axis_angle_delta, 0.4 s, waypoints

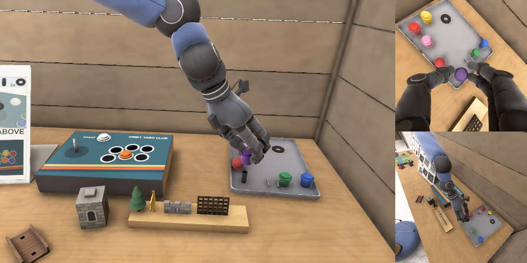R 173 -943 105, -20 -48 -85, -98 8 18, 26, tips 0 -25 176, 15 22 177, -15 25 178. Base. Camera -149 -472 443, 65 -60 -47, -67 -74 3

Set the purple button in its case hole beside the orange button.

position: 6.7 6.0 3.0; rotation: 0.00 -0.01 1.00 5.6; gripper: 1.2; thumb: 0.0 0.1 -0.1; index: 0.0 0.1 0.1; middle: 0.0 -0.3 -0.1
base: 0.0 0.0 0.0
